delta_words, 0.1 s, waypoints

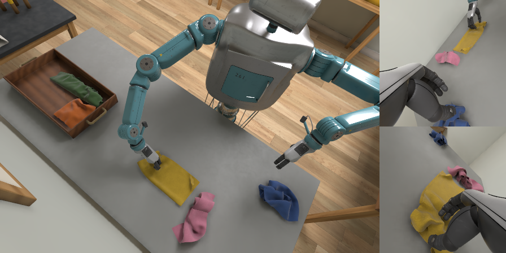R -68 967 325, 0 100 1, 76 1 -65, 45, tips 15 17 124, 21 76 125, 4 77 125. L 484 780 288, 1 100 0, 79 -1 61, 34, tips 15 -23 125, 21 -72 126, 4 -71 125. Base. Camera 1792, 10 87 48, 99 -12 0

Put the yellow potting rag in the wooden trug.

R left 1 away 1 tipnear 1 cw 1 close 1t500500500i500501500m500500500 L right 0 open 1t500500500 B500500500
